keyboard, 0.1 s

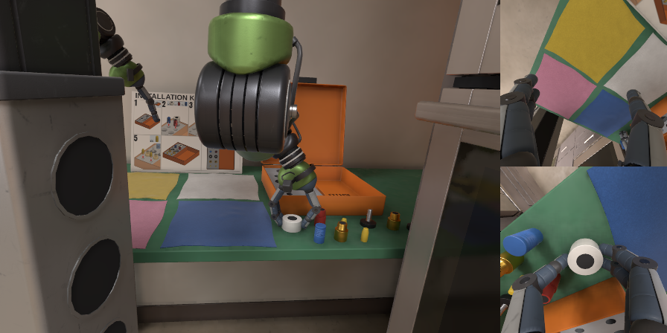R 123 320 653, 1 100 0, -94 1 34, 40, tips 0 -28 145, 12 30 146, -12 29 146. L -336 110 828, 0 100 0, 83 0 56, 126, tips 0 75 145, 12 -74 147, -12 -74 147. Base. Camera 343, 1 27 96, 100 -5 0

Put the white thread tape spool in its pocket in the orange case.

R> d1 r9 x15
